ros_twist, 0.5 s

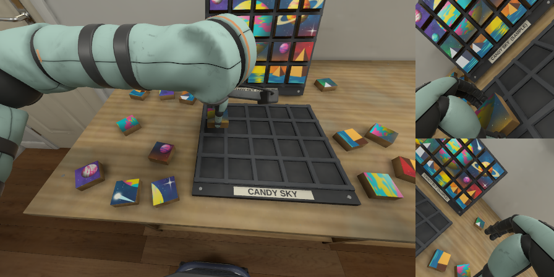R 465 -337 245, 0 0 -100, 100 0 0, 81, tips 13 -10 103, 18 89 104, 3 90 105. L 528 9 76, 0 0 -100, -100 -8 0, 45, tips 13 -11 105, 18 -68 105, 4 -69 105. Base. Head 4 32. Camera 257 5 333, 61 6 -79, 7 -100 -3

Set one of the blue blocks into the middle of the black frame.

right_twist: {linear: {x: -0.001, y: -0.001, z: 0.000}, angular: {x: 0.00, y: 0.00, z: 0.00}}
right_gripper: {position: 0.081}
right_thumb: {thumb_x: 0.000, thumb_y: 0.000, thumb_z: 0.000}
right_index: {index_x: 0.000, index_y: 0.000, index_z: 0.000}
right_middle: {middle_x: 0.000, middle_y: 0.000, middle_z: 0.000}
left_twist: {linear: {x: -0.074, y: -0.200, z: -0.022}, angular: {x: 0.00, y: 0.00, z: -0.12}}
left_gripper: {position: 0.030}
left_thumb: {thumb_x: 0.000, thumb_y: 0.000, thumb_z: 0.000}
left_index: {index_x: 0.000, index_y: 0.000, index_z: 0.000}
left_middle: {middle_x: 0.000, middle_y: 0.000, middle_z: 0.000}
cmd_vel: {linear: {x: 0.000, y: 0.000}, angular: {z: 0.000}}
head: {pan: 0.00, tilt: 0.00}
